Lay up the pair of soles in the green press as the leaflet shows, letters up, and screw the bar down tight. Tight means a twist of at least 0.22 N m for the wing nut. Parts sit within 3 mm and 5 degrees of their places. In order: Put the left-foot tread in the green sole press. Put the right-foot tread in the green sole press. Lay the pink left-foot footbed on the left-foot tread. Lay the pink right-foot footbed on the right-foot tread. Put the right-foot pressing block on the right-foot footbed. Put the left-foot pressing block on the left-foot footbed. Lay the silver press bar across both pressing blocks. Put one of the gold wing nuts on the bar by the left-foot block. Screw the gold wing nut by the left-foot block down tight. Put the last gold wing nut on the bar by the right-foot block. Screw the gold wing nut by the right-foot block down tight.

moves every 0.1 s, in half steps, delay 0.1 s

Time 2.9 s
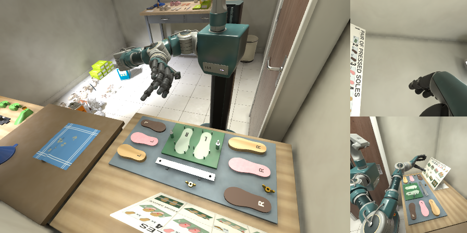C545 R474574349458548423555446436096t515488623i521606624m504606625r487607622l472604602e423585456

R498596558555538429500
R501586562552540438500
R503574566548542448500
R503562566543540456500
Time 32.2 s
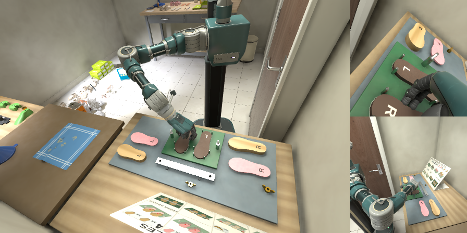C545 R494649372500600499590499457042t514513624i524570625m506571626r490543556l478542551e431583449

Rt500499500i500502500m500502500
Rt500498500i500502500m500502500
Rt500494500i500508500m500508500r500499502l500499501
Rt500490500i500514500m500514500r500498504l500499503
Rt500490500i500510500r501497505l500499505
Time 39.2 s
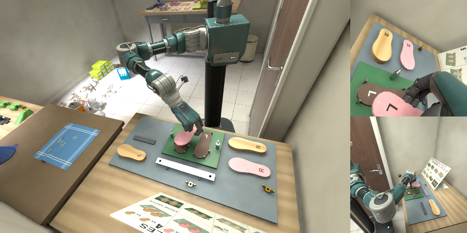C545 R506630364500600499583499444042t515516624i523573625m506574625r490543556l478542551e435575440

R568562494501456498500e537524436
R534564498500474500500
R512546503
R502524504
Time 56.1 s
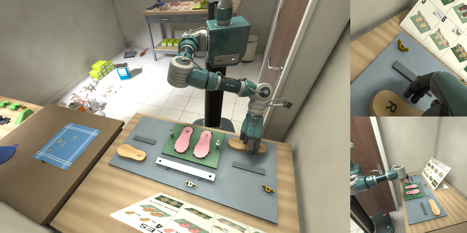C545 R563651353498600494464493407060t515509624i524584626m506584626r490540566l479539559e495580396

R501510503
hold
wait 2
Rt500506500i499494500m500494500
Rt500511500i499489500m500488500
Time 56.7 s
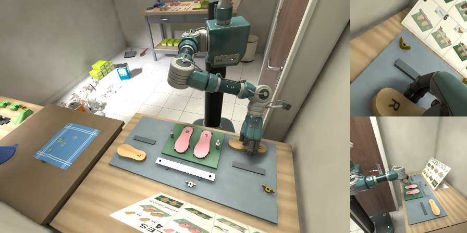C545 R563652353498600494464494407059t515510624i524584626m506584626r490540566l479539559e495581396

Rt500512500i500488500m500487500
Rt500511500i500488500m500491500
Rt500502500i500499500m500498499
Rt501511499i499497499m500495498r500500498l500500499
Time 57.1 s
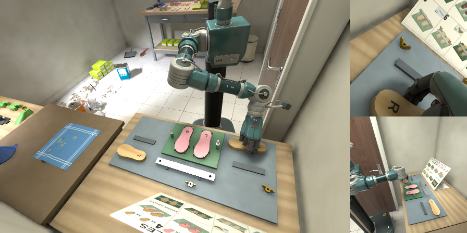C545 R563652353498600494464494407044t515514625i524573626m507574626r490540566l479539559e494581396

Rt501519497i499494498m500492497r500500497l501500497
Rt501522496i499492498m499491497
R502486501497498501500t501523495i499490498m499488497r500500497l501501497
R502460501497494501500r500500497
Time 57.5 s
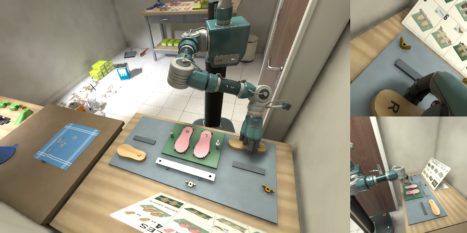C545 R563651353498600494465494407042t515516625i523573625m506573626r490540563l479540556e494581396

R491426503499480502500i499489498l500500498
R469400511500460500500m500488496r500500497l500500498e421438527
R439406518500444500500e379438548
R411436524500436500500r500501497l500501498e354466568
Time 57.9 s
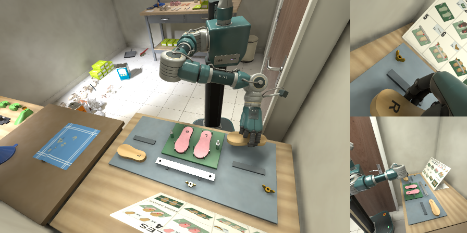C545 R557634354499600493488493401042t515516624i523573625m507573626r490540559l479540554e480570401

R396470528500434500500e347492587
R393486529500434500500e354504601
R397492531502436501500r499501498l500501498e374508607
R400496531502436501500e391510611
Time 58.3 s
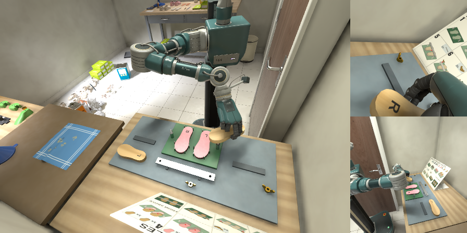C545 R535630360501600493534493406042t515516624i523573625m507573626r490541557l479541552e451569420

R402496527501438498500
R406496525501442498500
R409494523500446500500
R411496524500446500500
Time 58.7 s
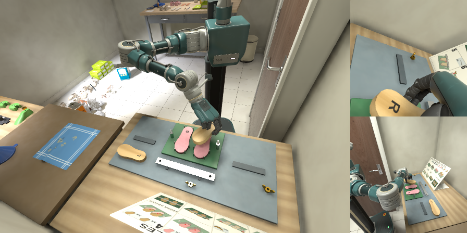C545 R516630365504600495568493427042t515516624i523573625m507573626r490542556l478542551e436573440

R408500524500446500500
R411514524500448500500
R420536525500450500500
R443552518502462501500
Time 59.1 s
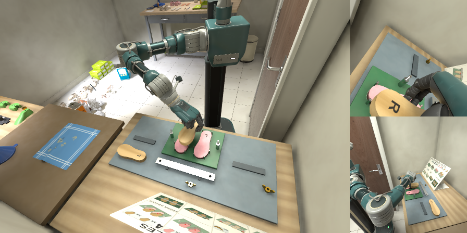C545 R498633370506600496589493456042t515516624i523573625m507573626r490542556l478542551e431579450

R472552510
R493536503499494502500
R502516501
R503504502
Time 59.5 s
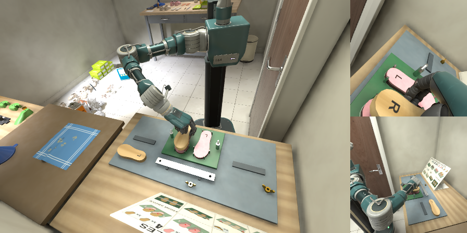C545 R494641371506600497593493464042t515516624i523573625m507573626r490542556l478542551e431582450

hold
hold
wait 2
R501500503499502502500
R501502506498502503500
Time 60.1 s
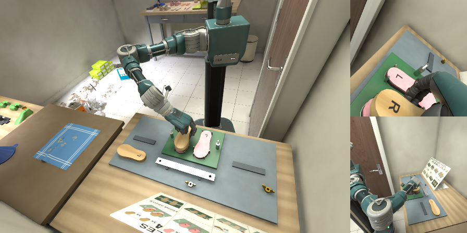C545 R494641371506600497593494463042t515516624i523573625m507573626r490542556l478542551e431582450

R500504507495502504500
R500504507495504504500
R501506506
R502506504
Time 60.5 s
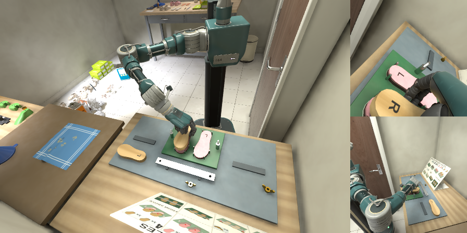C545 R493642372503600494592495461042t515516624i523573625m507573626r490542556l478542551e430582452

R502508501
R502508501
R502508501
R503506502
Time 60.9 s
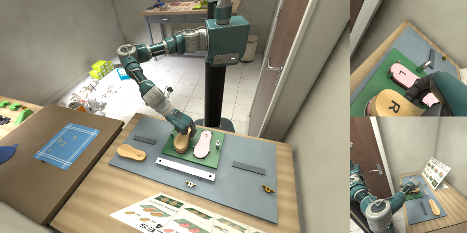C545 R493644372503600494592495461042t515516624i523573625m507573626r490542556l478542551e430582452

R503506502
R501506503
R501504503
hold
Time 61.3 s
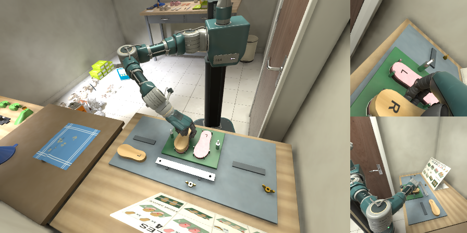C545 R493646372503600494592495461042t515516624i523573625m507573626r490542556l478542551e430583451

hold
hold
hold
R502500504
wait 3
Rt501511498i500495499m500494498r500501500
Rt501500500i500500501m500499500r500500499
Rt500499500i500501500m500501500r500499500
Rt500499500i500502500m500502500r500499500
Rt500499500i500502499m500502500
Rt500498500i500503500m500503500r500501500
Rt500493500i500509500m500509500r500500503l500499503
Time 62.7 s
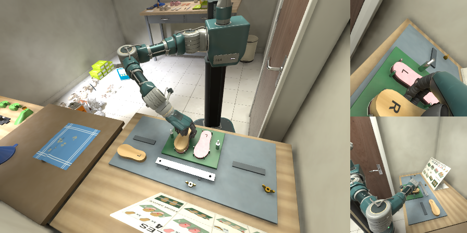C545 R493646372503600494592495461047t515514624i523575625m507576626r490541556l478542551e430583452

Rt500494500r500499504
Rt500498500r500499507l501498506
Rm500502499l500500503
R502482501r500500503l500500503
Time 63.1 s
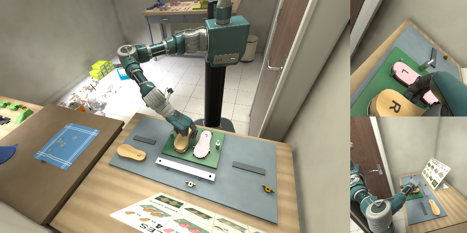C545 R493646372503600494592495461061t515509624i523584626m507584626r490540562l478540556e430583452

R500454500r500500502l500500502
R493432500491504503500r500500502
R484430502477512509500r500500502
R473440504464522512500r500500502l500500501
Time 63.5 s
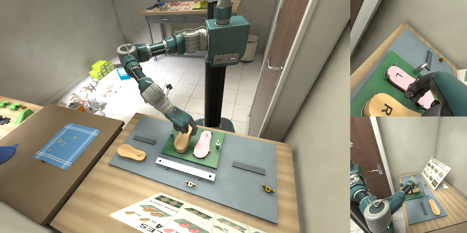C545 R492636372502600490591495460060t515509624i523584626m507585625r490540565l478540558e429581456

R466454502454528513500
R456466498449534510500
R448474495449538505500l501499501
R441480493453542499500
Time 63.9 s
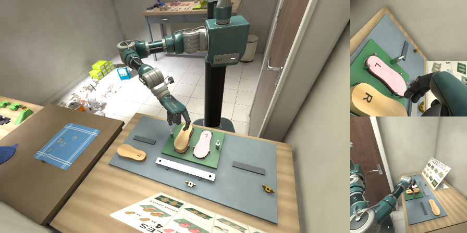C545 R483627370489591460582485444060t515509624i523584626m507585625r490540566l478540559e426583473

R434484491460546491500
R430490491469548482500
R425496487476550475500
R422502485482550469500
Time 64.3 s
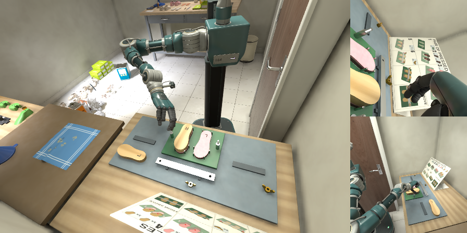C545 R469624367480580443558463428060t515509624i523584626m507585625r490540566l479539560e426585485

R420506484486552467500
R420510484491554466500e503514507
R423514484499552464500e502510494
R426516481509550463500e499502480
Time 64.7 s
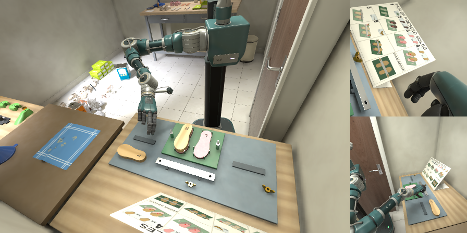C545 R453626364479581445519448417060t515509624i523584626m507585625r490540566l479539560e426587486

R431516482520546465500
R437518483531542467500
R441518484541538469500
R450516485544534471500
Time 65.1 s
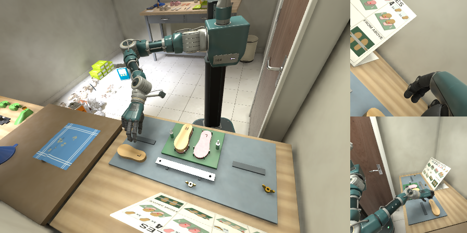C545 R438631361486593465480463410060t515509624i523584626m507585625r490540566l479539560e426584478

R458512485544528476500
R470508491534520484500
R486504496519510493500
hold
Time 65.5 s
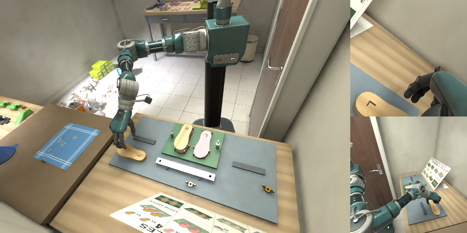C545 R431634359497600493460492409060t515509624i523584626m507585625r490540566l479539560e427581467

R501496503
hold
R506508494
R516532482
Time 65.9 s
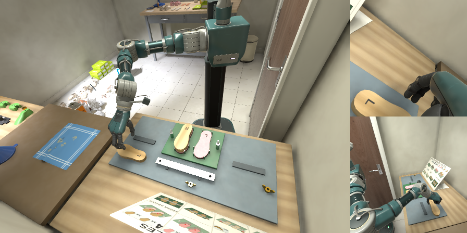C545 R430634359497600494459493409060t515509624i523584626m507585625r490540566l479539560e427581466

R522552474
R521564475e510496459
R514560483
R507546493
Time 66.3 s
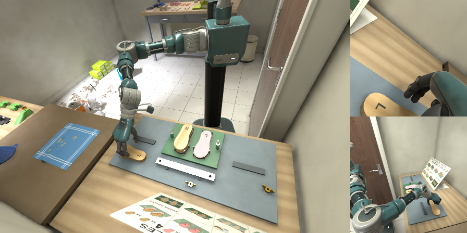C545 R434645354497600494460493409060t515509624i523584626m507585625r490540566l479539560e428580459

R503532499
R503522502
R503514502
hold
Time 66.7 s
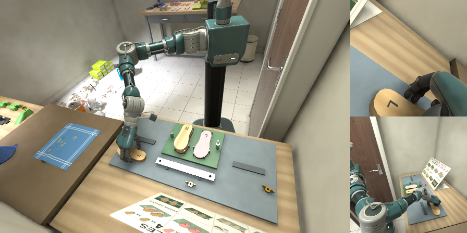C545 R434651353497600494460493409060t515509624i523584626m507585625r490540566l479539560e429581457

hold
R502502501t500502500i500498500m500498500
Rt500508500i500493500m500492500
Rt500512500i500488500m500488500
Ri500488500m500488500
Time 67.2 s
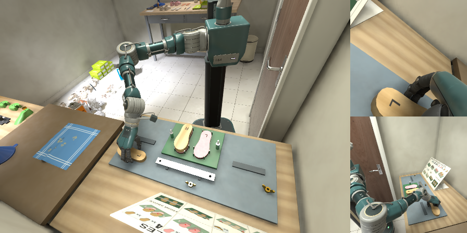C545 R434652353497600494460493409055t514510624i523580626m507580625r490540566l479539560e429581457

Rt501511500i500488500m500502500
Rt501500500i500499500m499502500
Rt501508499i500498499m499496499r500500499l500500499
R501502503t502516498i499494498m499490498r500500497l500500497
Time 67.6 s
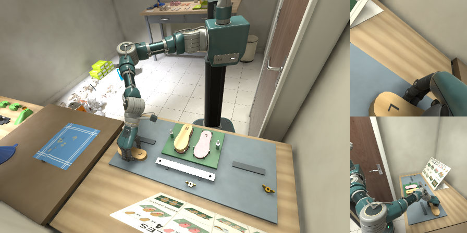C545 R434652353497600494460493409046t514513625i524572626m506577625r490540566l479539560e429581457

R501498503t502522496i499491497m500489497l501500497
R501474503499496502500i499491498m500492498r500500497
R504442500497490501500t502523496i499490498m500490498r500500497l501501498
R528408504498472499500t501522496r500500497l500500498
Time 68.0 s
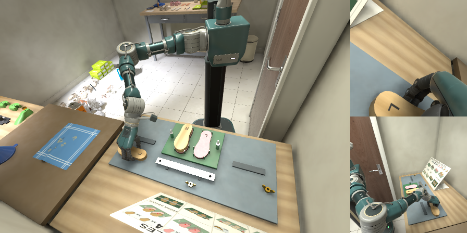C545 R434649353497600494461493408042t515515624i524571625m506573625r490540563l479539557e428581459

R557396511500452500500t501521496i499489498r500500497l500500498
R591416513500438500500r500500497l500500498
R615452514500434500500
R626482514500432500500r500501497l500501498e504490491
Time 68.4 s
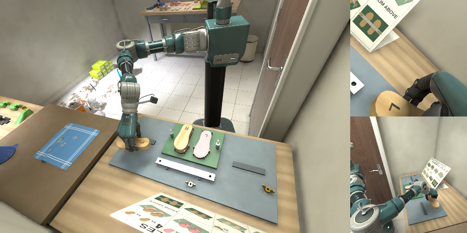C545 R447632355499600493494493400042t515515624i524571625m506573626r490540559l479540554e428579462

R628492516500432500500
R627494517498432499500
R627496517501432498500r499501499l500501499
R626496514501432498500
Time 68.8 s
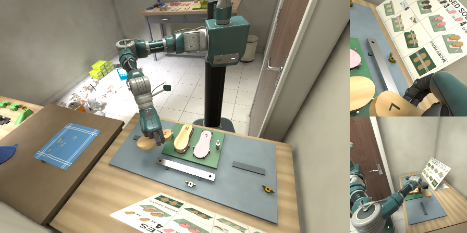C545 R472630358502600493540493409042t515515624i524571625m506573626r490541557l479540552e429577457

R629496514501430498500e521490437
R634496517501430498500r500502499l500501499e526486434
R636500518501434498500e533492423
R621520516500440500500e537502424
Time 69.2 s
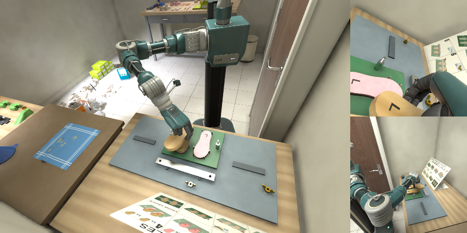C545 R498630361505600495578493438042t515515624i524571625m506573626r490542556l478542551e434575443

R598546513498450499500
R558556509499470497500
R525548506501488498500
R505530503
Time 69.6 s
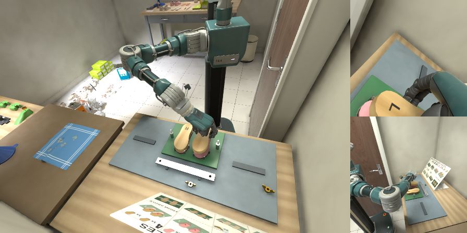C545 R515638363507600497593493463042t515515624i524571625m506573626r490543556l478542551e439578434

hold
hold
hold
R502500504496502502500
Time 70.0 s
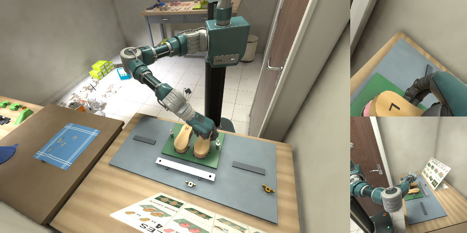C545 R515641363506600497593493463042t515515624i524571625m506573626r490543556l478542551e439579433

R501500506492504505500
R503500507490506505500
R504500505491506503500
R504500505493504503500
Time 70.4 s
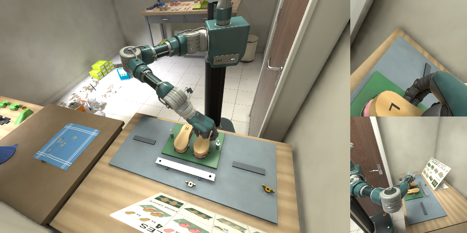C545 R515641363504600491592493461042t515515624i524571625m506573626r490543556l478542551e438578435

hold
hold
hold
R502500501m500489496
R503504502
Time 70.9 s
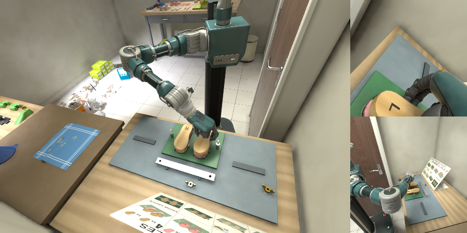C545 R515641363503599490591493460042t515515624i524571625m506573626r490543556l478542551e438578435

R503506502499500497500
R503508502
R501508503
R503506502
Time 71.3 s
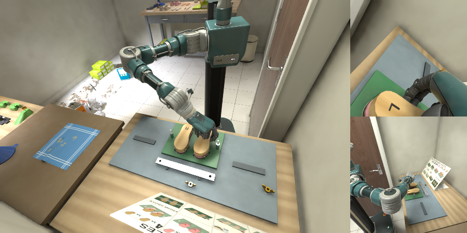C545 R515643363504599490591492460042t515515624i524571625m507573625r490543556l478542551e438579435

R503506502
R502506501
R501508503
R501508503
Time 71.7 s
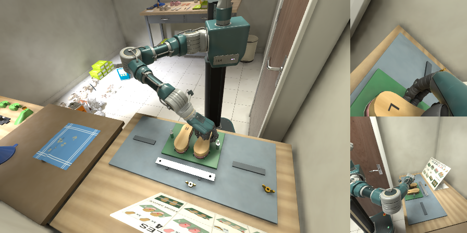C545 R515645363504599490591492460042t515515624i524571625m507572625r490543556l478542551e438580435

R503506502
hold
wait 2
R502498501
hold
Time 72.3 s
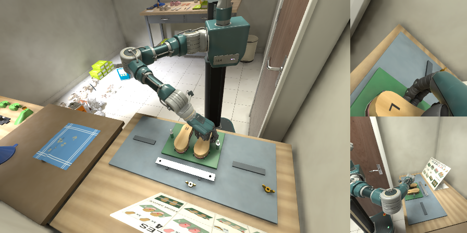C545 R516645363504599490591492460042t515515624i524571625m507572625r490543556l478542551e438580435

hold
hold
R503500502t501513498i499494499m499494498
Rt500502500i500499500m500499500
Rt500499500i500501500m500501500
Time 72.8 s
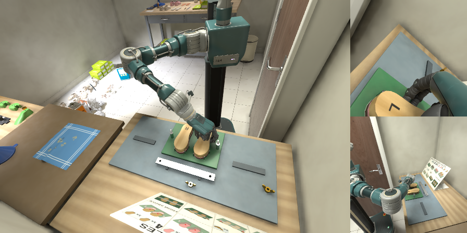C545 R516645363504599490591492460043t515514624i524571625m506573625r490543556l478542551e438580435

Rt500499500i500502500m500502500
Rt500499500i500502500m500502500
Rt500498500i500503500m500503500
Rt500495500i500509500m500508500r500498502l500499502
Rm500507500r500499504l500499503
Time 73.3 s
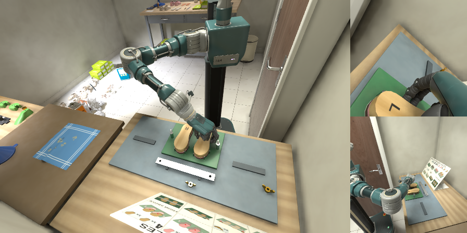C545 R516645363504599490591492460049t514511624i524575626m507576625r490543556l478542551e438580435

Rt500499500r500497504l501498506
Rt501503500r500499506l501499503
R501488503r500500504l501498503
R501462503r500500504l501499503
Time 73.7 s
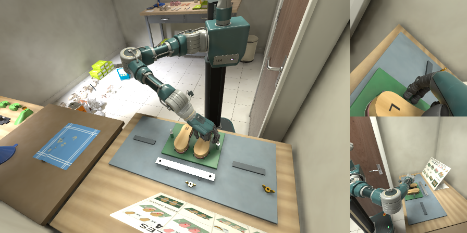C545 R516645363504599490591492460057t515510624i524582625m507582625r490540562l478540556e438580435

R498440499494504501500t500501500
R494434498482514503500r500500502l500500502
R488440497468524501500
R484452495462530500500r500500501l500500501
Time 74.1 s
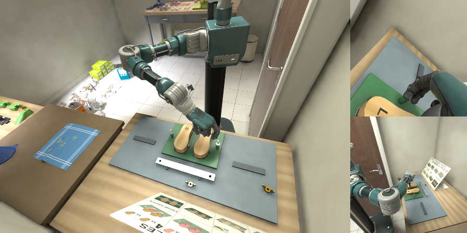C545 R514634362503598482589489455056t515511624i524582625m507582625r490540565l479539559e435576441

R481464493463536495500
R476470485466542490500
R470474481469548485500
R464478475477554480500
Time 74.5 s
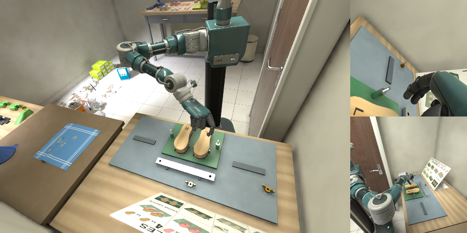C545 R509627359499591458573472438056t515511624i524582625m507582625r490540566l479539559e431579449

R459482471486556477500
R458488469494556472500
R458494466498556473500
R458498466506556473500e510504480
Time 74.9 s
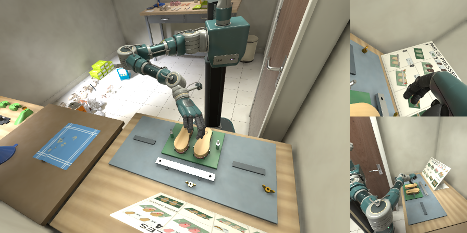C545 R501624353497588452539457419056t515511624i524582625m507582625r490540566l479539559e431584450

R459500467510556473500e511496472
R458504469518554476500
R461508468526550478500
R464510467535546482500
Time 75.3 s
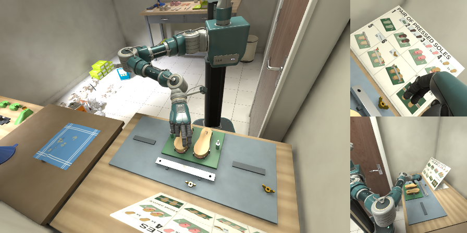C545 R492624346496592462498462408056t515511624i524582625m507582625r490540566l479539559e434583443

R466510468542542487500
R469508471544536490500
R476508475545530493500
R487504487528518497500
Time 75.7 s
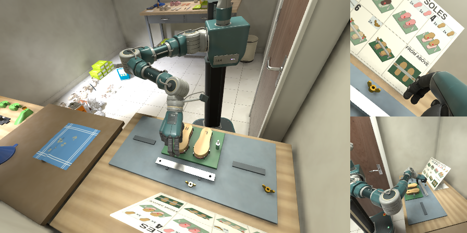C545 R485627340499600491468491406056t515511624i524582625m507582625r490540566l479539559e441579431

R497500498512508500500
hold
hold
R517526480t500503500i500497500m500497500e516502479
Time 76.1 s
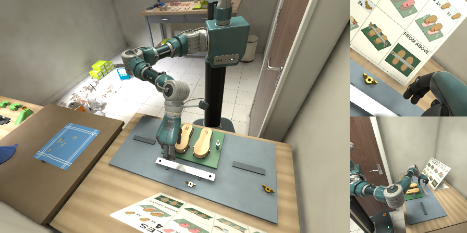C545 R483628339499600500463500407056t515511624i524582625m507582625r490540566l479539559e442579429

R533554464498498499500t500505500i500495500m500495500
R535578461t500505500i500495500m500495500
R524584473t500505500i500495500m500495500
R515576488t500504500
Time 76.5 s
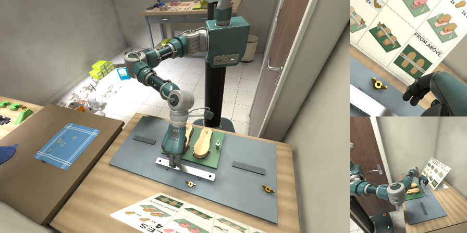C545 R488639333500600500464500407046t515516624i524577626m507577625r490540566l479539559e448583422

R507558497t500504499i500497499m500497499
R502538501t500501500i500499500m500499500
R502524501t500503500i500498500m500498500
R503512502t500509499i499495500m500495499r500500497l500501498
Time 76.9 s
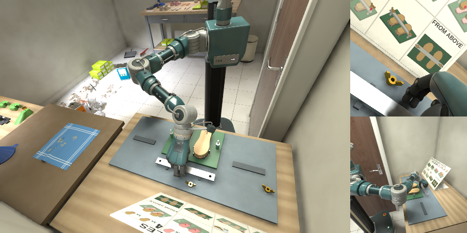C545 R489650332500600500463500407040t515519624i524574625m507574625r490540566l479539559e449588421

Rt500499500i500501500m500501500r499500500l501500500
Rm500502500r500500501l500500501
hold
Rt500502500i500497500m500497500
